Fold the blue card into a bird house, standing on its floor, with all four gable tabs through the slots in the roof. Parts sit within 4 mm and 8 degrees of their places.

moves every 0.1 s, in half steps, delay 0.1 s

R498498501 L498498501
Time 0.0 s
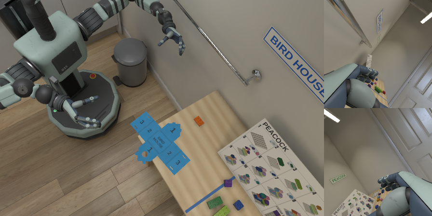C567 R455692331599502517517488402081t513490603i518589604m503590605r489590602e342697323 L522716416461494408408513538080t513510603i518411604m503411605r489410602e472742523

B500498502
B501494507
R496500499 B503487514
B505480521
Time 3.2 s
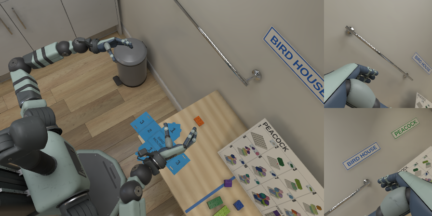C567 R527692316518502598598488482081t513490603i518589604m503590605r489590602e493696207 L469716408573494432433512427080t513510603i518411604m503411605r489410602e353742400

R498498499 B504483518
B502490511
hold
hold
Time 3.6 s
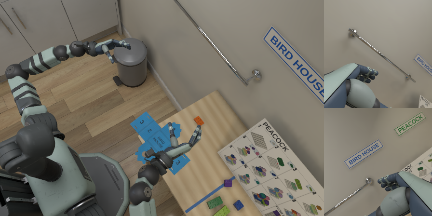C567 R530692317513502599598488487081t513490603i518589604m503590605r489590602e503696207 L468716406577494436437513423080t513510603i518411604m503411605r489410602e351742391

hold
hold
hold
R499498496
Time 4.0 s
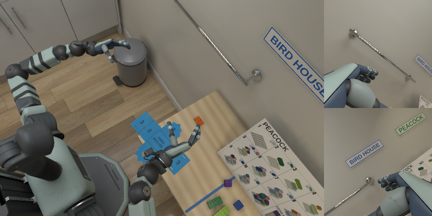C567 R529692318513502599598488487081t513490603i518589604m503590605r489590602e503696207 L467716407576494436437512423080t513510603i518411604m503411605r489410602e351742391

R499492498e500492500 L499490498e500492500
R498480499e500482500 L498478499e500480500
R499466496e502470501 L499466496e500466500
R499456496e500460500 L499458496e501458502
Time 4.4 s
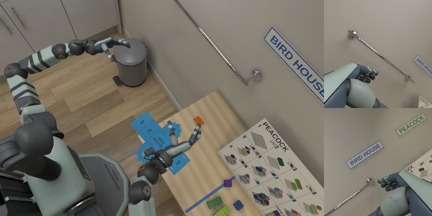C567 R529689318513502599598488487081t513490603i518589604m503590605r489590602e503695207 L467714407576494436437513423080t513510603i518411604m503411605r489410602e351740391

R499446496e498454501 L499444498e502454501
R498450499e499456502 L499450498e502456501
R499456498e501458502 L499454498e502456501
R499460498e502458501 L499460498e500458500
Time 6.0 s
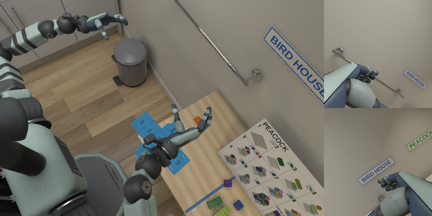C567 R529653318513502599598488487081t513490603i518589604m503590605r489590602e503659207 L468677407576494436437513423080t513510603i518411604m503411605r489410602e351705391

R499494496
L499498496
hold
hold
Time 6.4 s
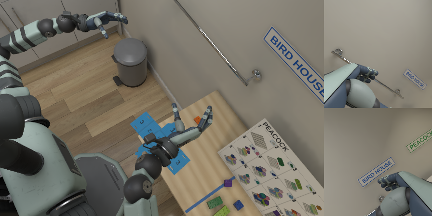C567 R529652318513502599598488487081t513490603i518589604m503590605r489590602e503656207 L468676407576494436437512423080t513510603i518411604m503411605r489410602e351702391

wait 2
Li499500500m500510501r500506501
Li497500500m500536490r500528499
Li496500500m501550470r501552479
Li496500500m502539461r502549457
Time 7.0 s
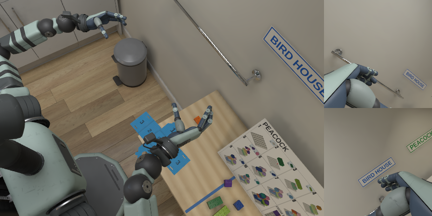C567 R529652318513502599598488487081t513490603i518589604m503590605r489590602e503656207 L468676407576494436437512423075t513510603i516411604m503434602r490427603e351702391

Lm502519469r500529458
Lr500506474
Lm500502494r501499491
Lm500501496r501500495
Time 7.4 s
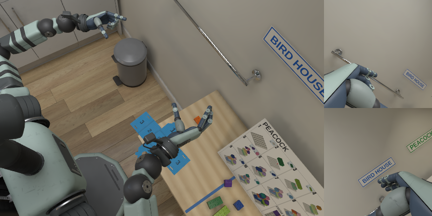C567 R529652318513502599598488487081t513490603i518589604m503590605r489590602e503656207 L468676407576494436437512423060t513510603i513412604m505463566r491466559e351702391

Lm500500497
Ri499500500m500490501r500495501
Ri497500500m500463490r500472498
Ri496500500m501450470r501448478
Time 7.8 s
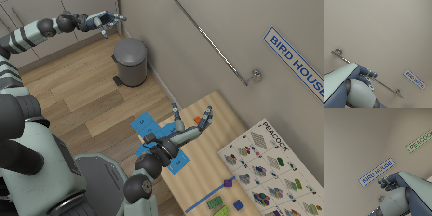C567 R529652318513502599598488487081t513490603i517589604m503584606r489587603e503656207 L468676407576494436437512423060t513511603i513412604m505463563r492467555e351702391

Ri496500500m502461461r502452460
Rm502481469r501472457
hold
Rm500498494
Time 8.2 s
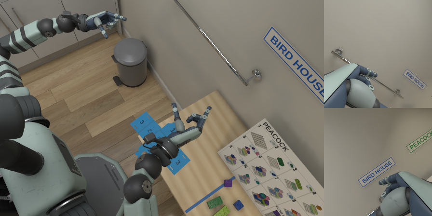C567 R529652318513502599598488487061t513490603i513588604m505537568r491534563e503656207 L468676407576494436437512423060t513511603i513412604m505463562r492467555e351702391

Rm500500496r500500496
R497508497494498500500r500500498 L504504491506500500500t500497501i500503501
R494528495480496497500 L515514479522500504500t500494501i500507500
R493550492465492495500 L527526463537498506500t500491500i500510496
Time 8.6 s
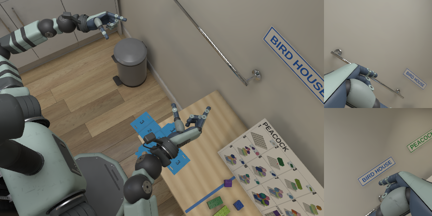C567 R529653318512505599599487488060t513489603i513588604m505537563r491534556e503656207 L468677406577496436437515424058t513509604i513414605m505463562r492467555e351702391

R495566491452486493500 L536540450543498506500t500490495i500510491
R495580489445480489500 L542552438547498505500t500489490i500504494
R494594487440476488500 L546562430550500506500t500496494i500503494
R491602484440470486500 L547568426550500506500t500497495
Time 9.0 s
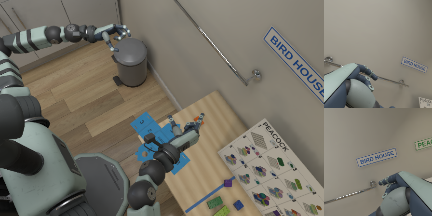C567 R528670316504539592598480504060t513489603i513588604m505537563r491534556e503659204 L476687395577520440437536431039t513496598i513425598m505463562r492467555e354698393

R486606481441464484500 L546574420550500506500t500498500i500504499
R486606479445460483500 L543576417547502505500t500499498i500500499
R488606481449456483500 L540578416545502506500t500497500i500502500
R491606482453452482500 L538582414543502504500t500495499i500505499m500500498r500499498
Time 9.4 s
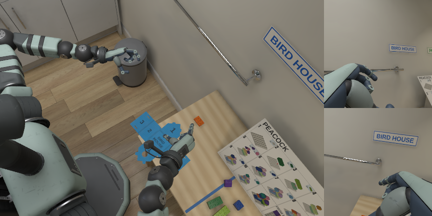C567 R525693312489574567590478538060t513489603i513588604m505537563r491534556e505664201 L486704379575543450435555448036t513494596i513428596m505463562r492467555e362691396

R493606483458450483500 L533584413541500505500t500500498i500499499m499500500r500499500
R496606485461446482500e521524515 L528586411540500507500m500500501r500500501
R496606487467444480500e525528520 L522588410538500508500m500500501
R497606488471440479500 L518588410536500508500
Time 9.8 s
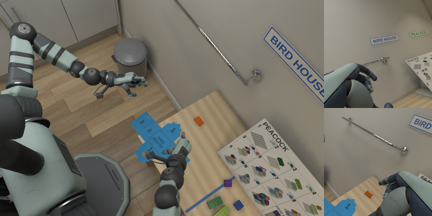C567 R524717308480591536566486573060t513489603i513588604m505537563r491534556e508669202 L493723361573559465432565466035t513493594i513428595m505463562r492466555e381686401

R495604489475438480500 L514590411534500511500
R495604491480438481500 L509590410532500511500e619582486
R496606493484438482500 L505592411531502514500e611600474
R498608499489434482500 L499594411532502516500
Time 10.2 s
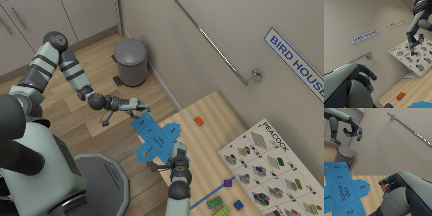C567 R524740305483598510527495596060t513489603i513588604m505537563r491534556e513674208 L495742343568571480426565481036t513494594i513427595m505463563r492466556e407697401

R501606502493432483500 L495594412530502516500
R501600504496436485500 L491592417528504517500
R502590508500442485500 L488582429524504518500e534606438
R501574510501452489500 L486566446519504515500e512584449
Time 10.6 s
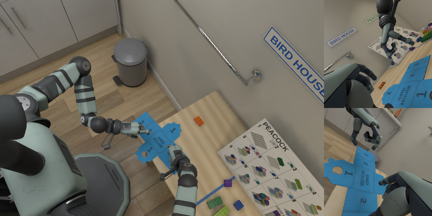C567 R524762305491600498479500598060t513489603i513588604m505537563r491534556e519678221 L494762325558581494418558496036t513494594i513427595m505463563r492466556e425721389

R501554510502464491500 L488548464512504511500
R500534508503476495500 L491530478
L493514490
hold
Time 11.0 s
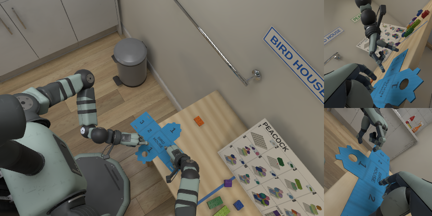C567 R525772307496600498457500590060t513489603i513588604m505537563r491534556e523683232 L493772319552585499415552501036t513494594i513427595m505463563r492466556e428733381

R498496501499500498500
hold
hold
hold
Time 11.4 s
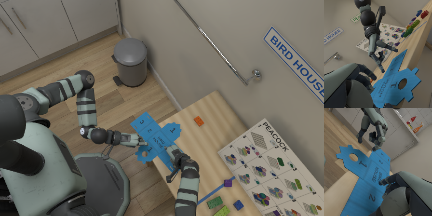C567 R525772307497600498457500590060t513489603i513588604m505537563r491534556e523683232 L492772319552585499415552501036t513494594i513427595m505463563r492466556e428734381

R498498501 L498498499
R496496501 L496498499
hold
L496498499
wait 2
R496514507501500498500 L500514500501500502500
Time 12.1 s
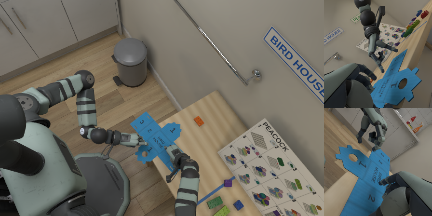C567 R525772307497600498457500590060t513489603i513588604m505537563r491534556e523683232 L492772319552585499415552501036t513494594i513427595m505463563r492466556e428734381

R494526514 L502528501
R495528512 L503534503
R499522504 L504532501500498500500
R498520499 L517522487
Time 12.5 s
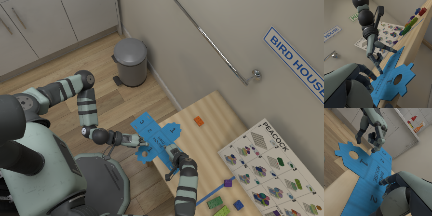C567 R525776310498600499457500590060t513489603i513588604m505537563r491534556e523685235 L493777319551586499414551501036t513494594i513427595m505463563r492466556e428734381

R497518497 L526506476
R497516497 L525488478
R499516496i500502499 L514476490
Rt500502501 L506468498500504494500e500488508
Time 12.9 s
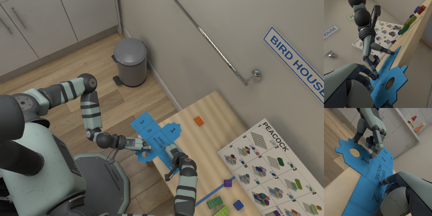C567 R525778310498600500457500590062t512488603i513588604m505537563r491534556e524686236 L497779316551586500414551501036t513494594i513427595m505463563r492466556e431735377

Rt500503501 L504464501501510487500e492488515
Ri500503499 L503458503499510482500
Ri500504499 L504454507498510478500t500500501
Rt500504502 L510454512498510478500
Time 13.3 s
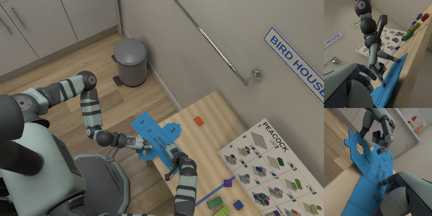C567 R525778310498600500456500590062t513487602i513587604m505537563r491534556e524686236 L499771316558582497419558505037t513494594i513427595m505463563r492466556e431732380

L516456518498510480500
Rt500505502i501503499 L524462524498508486500t499499500
L529470529499508490500
Ri501504499 L537482533
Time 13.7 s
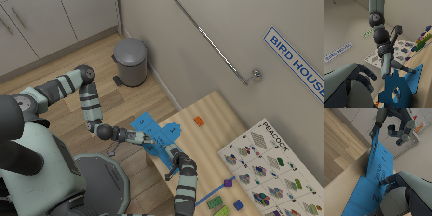C567 R525778310498600499457500590062t513488603i513588604m505537563r491534556e524686236 L503762319568573492428569509037t513495595i513427595m505463563r492466556e430726384

Ri500503499 L540492536
Rt500505502 L532498530t499499499
Ri500503499 L521502521
Rt499506502 Lt499499499
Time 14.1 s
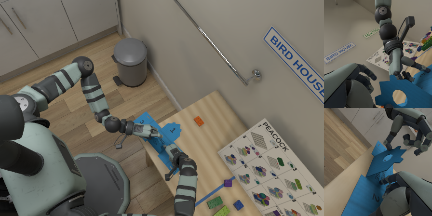C567 R525778310498600499457500590062t513488603i513590604m505537563r491534556e524686236 L510759325570571490430571510037t513495595i513427595m505463563r492466556e430717388

L500500506501502502500
Ri500502499 L491498519502512508500t499499500
L488500539506522513500
L503506555506528515500
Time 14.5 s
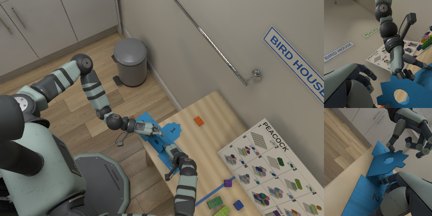C567 R525778310498600499457500590062t513489603i513590603m505537563r491534556e524686236 L511760328568572488429569513036t513494594i513427595m505463563r492466556e428713390

Rt499506502 L527512563507528517500t500500501e484434517
Ri499501500 L545516562507528517500t500501500e501456504
Rt499507502 L555518555507528517500
L561524545507528517500
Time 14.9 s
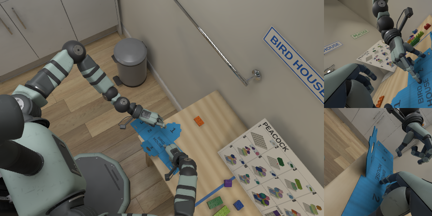C567 R525778310498600499457500590063t513488603i513590603m505537563r491534556e524686236 L515762340557580480426560531036t512494594i513427595m505463563r492466556e425700394

L563528538509528516500
Ri501500500 L559534525509528518500
Rt499508502 L551536512507526517500
L539536499507526517500
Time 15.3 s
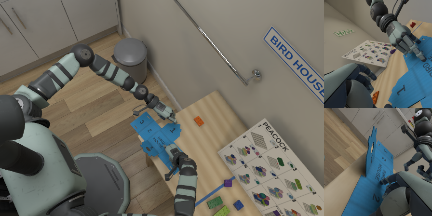C567 R525778310498600499457500590062t513488603i512590603m505537563r491534556e524686236 L527768348542587475428548549036t512494594i513427595m505463563r492466556e435699388

Rt499508502i500499500 L527530492508526514500
L514516492505516509500
Rt499509502 L503506497
Ri500498500 L498500501500500500500
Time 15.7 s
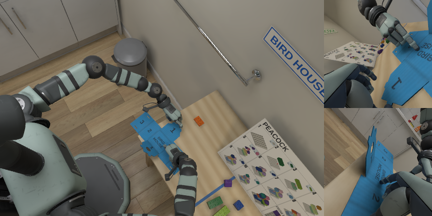C567 R525778310498600499457500590063t513488603i513590603m505537563r491534556e523686236 L534774346528592473433539563036t512494594i513427595m505463563r492466556e445704379

hold
Ri500496501
Rt499510503i500494502
Ri500492503
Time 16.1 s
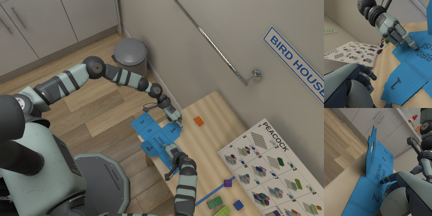C567 R525778310499600499457501590063t513488603i513590602m505537563r491534556e523686236 L533774346528592473433539563036t512494594i513427595m505463563r492466556e445704379

Ri500490503 L500502500
Rt499511503i500488503 L502510499501500498500
Ri500487503 L503514495
Ri501486504 L501510489
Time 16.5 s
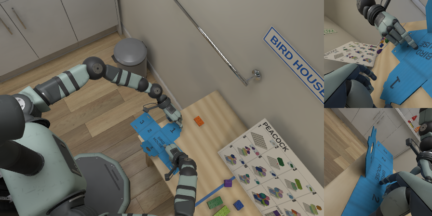C567 R525778310498600499457500590062t513488603i513589603m505537563r491534556e524686236 L534776346529592474433539563036t512494594i513427595m505463563r492466556e445705379

L498504486
L496502485
Rt499512503 L497502488t501500501
Lt503500501
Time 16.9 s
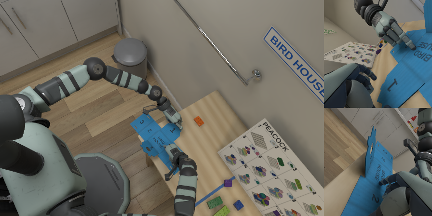C567 R525778310498600500457499590061t513488603i513587604m505537563r491534556e523687236 L534776344529592474433539563036t510494594i513427595m505463563r492466556e445705378

Lt504500501
Lt505500501
Rt499513503 Lt506500501
L498500492
L498496492t507499500
L497488490t507499500
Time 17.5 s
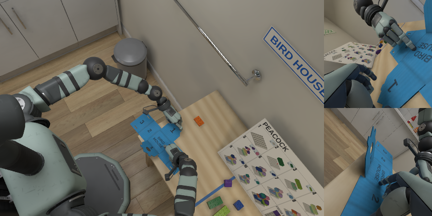C567 R525778310498600500457499590061t513488603i513587604m505537563r491534556e524687236 L534776344529592475433538564037t510495595i513427595m505463563r492466556e445704378

Rt499514503 L497476488
L492468486t508498500
L487462483
L484462480t509498499
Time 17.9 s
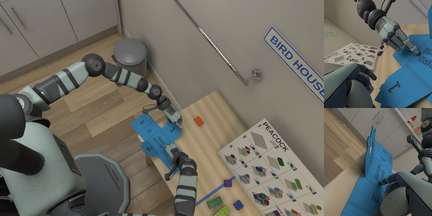C567 R525778310498600500457499590061t513489603i513587605m505537563r491534556e523686236 L533771344529592475433539564037t510495595i513427595m505463563r492466556e445701379

L480464475
Rt499514503 L478474475t509497499
L487486483t509498499
L493498498t508498500
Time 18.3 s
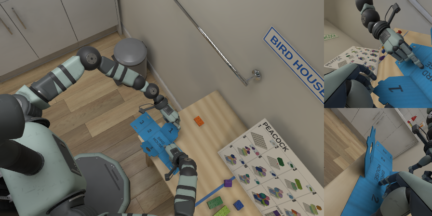C567 R525778310498600500457499590060t512489603i513586605m505537563r491534556e524686236 L529764341529592475433539564036t513494594i513427595m505463563r492466556e442693382

Ri500488502 L497506518
Rt500514503 L496510528
L497506524t497500500
Rt500512503 L498500509t494501500
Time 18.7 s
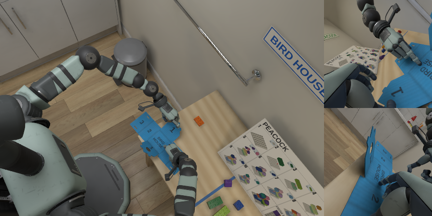C567 R525778310498600500457499590059t512490603i513586604m505537563r491534556e523686236 L528765344529592474433539564035t520493594i513427595m505463563r492466556e441693383

Lt494502500
Rt499510502 Lt496501500
L500500500
Rt499509502
Rt499509502 L502502501
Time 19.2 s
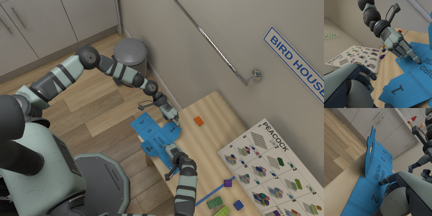C567 R525778310498600500456499590060t512489603i513586604m505537563r491534556e523686236 L528765345529592474433539564036t513494594i513427595m505463563r492466556e441694383

Rt499508501
Rt499507501
hold
hold
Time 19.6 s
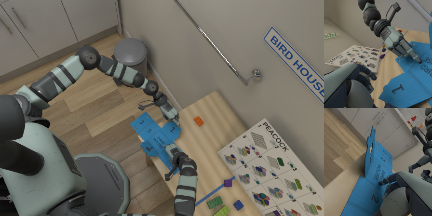C567 R525778310498600500456499590059t512490603i513586605m505537563r491534556e523686236 L529765345529592474433539563036t513494594i513427595m505463563r492466556e441694383

Rt499506501
hold
Rt499505500
Ri499489502
L499508504496500495500
L499528513485500484500
Rt500504501i500489502 L498544515482500480500
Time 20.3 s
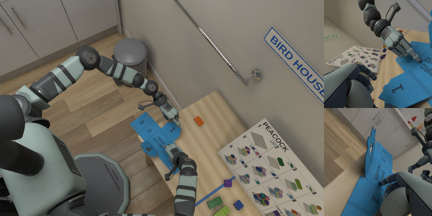C567 R525778310498600500456500590059t512490602i512586604m505537563r491534556e523686236 L529766346532591472434542563036t513494594i513427595m505463563r492466556e441695383

Rt500504501 L502546508488498487500
L510530491
R500518492498502499500t500504501 L514516477
L516502475499500496500
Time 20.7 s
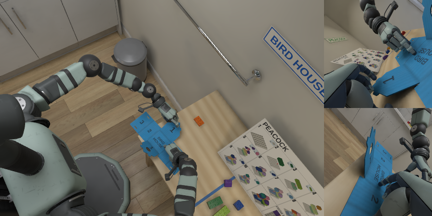C567 R524778311498600500456499590058t512490602i513585605m505537563r491534556e523686236 L530774346539585465438552559036t513494594i513427595m505463563r492466556e440708383

L512490478491500490500
Rt501504501 L504476486485500484500
L491464492481500478500e477528513
L483456492479500477500e468524520
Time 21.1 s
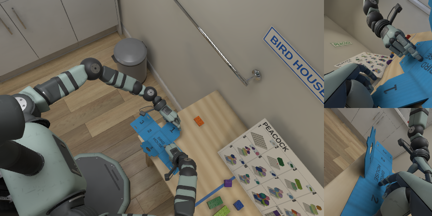C567 R525778311499600500456499590058t512490603i513585605m505537563r491534556e523686236 L532771342546579459443561555036t513494594i513427595m505463563r492466556e440711382

Ri500490502 L476454488479500477500e468520520
L470458482482502480500e472510518
L466464476488500487500e473500520
L464476469493500492500e480492516
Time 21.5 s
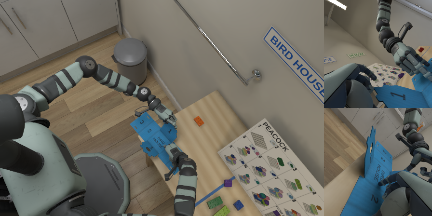C567 R525778311499600500456499590058t512490603i513585605m505537563r491534556e523686236 L527761339556565449453576545036t512494594i513427595m505463563r492466556e434714386

Ri500490502 L460486464497500497500t500501500e482486516
L461494466
L472502475t500501501
L485502485t501500501
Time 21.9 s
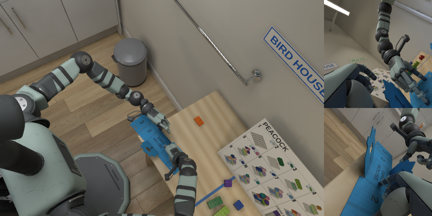C567 R525778311499600500457499590058t512490603i513585605m505537563r491534556e523686236 L519759332558563448455578544037t512495594i513427595m505463563r492466556e430712390

Rt501503500 L494502493
L493502510501496504500
Rt501504501 L483502536505488511500
L471502556509480518500
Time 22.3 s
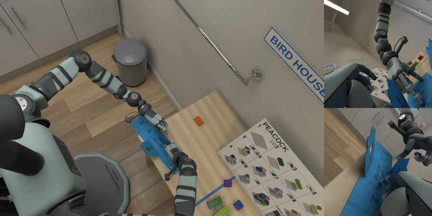C567 R525778311499600500457499590058t513490602i513585605m505537563r491534556e523686236 L517759333558564449452577543037t512494595i513427595m505463563r492466556e428711391

L457504567510476520500
L446510566510476520500t500500499
Rt502505501 L441518561510476520500e433470528
Rt502504501 L438528553510478520500e436478523
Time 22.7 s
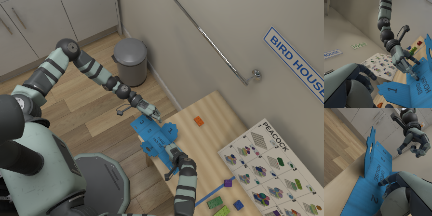C567 R525778311499600500457499590058t512490603i513584605m505537563r491534556e523686236 L508761347555575464435566539036t513494595i513427595m505463563r492466556e418702397

L434540546510478520500e442486517
L442548531510476520500e459496510
L452558514511476522500e478508504
Rt502504500 L469558501511478522500
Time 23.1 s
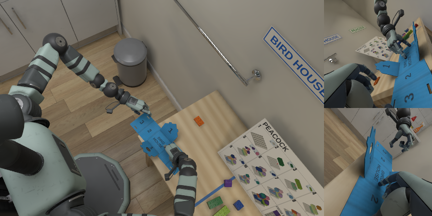C567 R525778311499600500456499590058t513490603i513584605m505537563r491534556e524686236 L495770356548585479421553530036t513494594i513427595m505463563r492466556e406700401

L485552492512478519500
L497538488509480516500
Rt503504501
Rt502504501 L501504498
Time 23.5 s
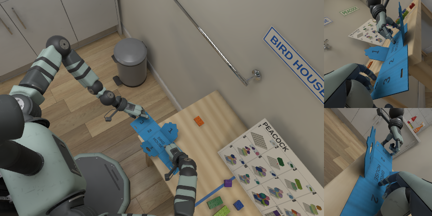C567 R525778311499600500456499590058t513490602i513585605m505537563r491534556e523686236 L492780355539592491411540521036t513494594i513427595m505463563r492466556e408702400

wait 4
L501498498
hold
hold
hold
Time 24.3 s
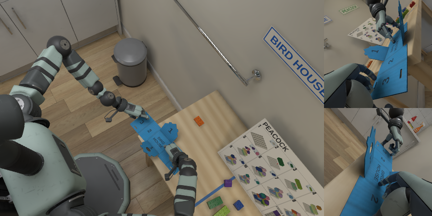C567 R525778311499600500456499590058t513490603i513585605m505537563r491534556e523686236 L492780355539592492411540521036t513494594i513427595m505463563r492466556e409702400

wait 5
L511496488498500486500
L522492477497500474500
L517484480498500478500
L511474488
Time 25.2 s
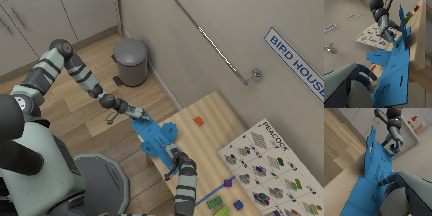C567 R525778311499600500456499590058t513490603i513584605m505537563r491534556e523686236 L495779352549587490416550520036t513494594i513427595m505463563r492466556e410706399

L509474487498508494500
L510476483498516492500
L508460483496514485500
L511434482493506477500
